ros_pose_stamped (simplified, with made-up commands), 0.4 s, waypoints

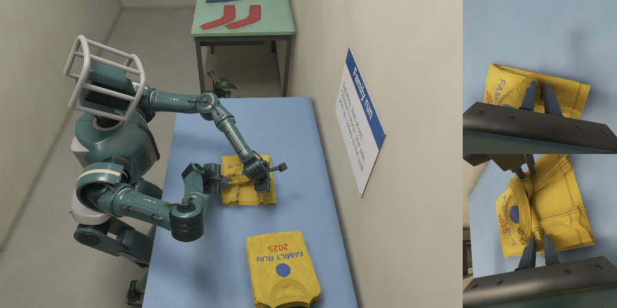R 402 -16 818, 50 42 -75, -1 -87 -49, 16. L 561 -18 817, 27 41 -87, -1 -90 -43, 16. Base. Camera 455 -904 1906, -2 69 -72, 100 0 -3
right_pose: {position: {x: 0.4024, y: -0.0159, z: 0.8178}, orientation: {x: -0.934, y: 0.071, z: -0.251, w: 0.244}}
right_gripper: {position: 0.0160}
left_pose: {position: {x: 0.5613, y: -0.0181, z: 0.8173}, orientation: {x: -0.966, y: 0.036, z: -0.133, w: 0.218}}
left_gripper: {position: 0.0164}
base: {forward: 0.0000, left: 0.0000, turn_left: 0.000}

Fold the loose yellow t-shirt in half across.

right_pose: {position: {x: 0.4159, y: -0.0482, z: 0.8158}, orientation: {x: -0.977, y: 0.013, z: -0.212, w: 0.015}}
left_pose: {position: {x: 0.5500, y: -0.0493, z: 0.8137}, orientation: {x: -0.991, y: 0.008, z: -0.136, w: 0.019}}
base: {forward: 0.0000, left: -0.0002, turn_left: 0.000}
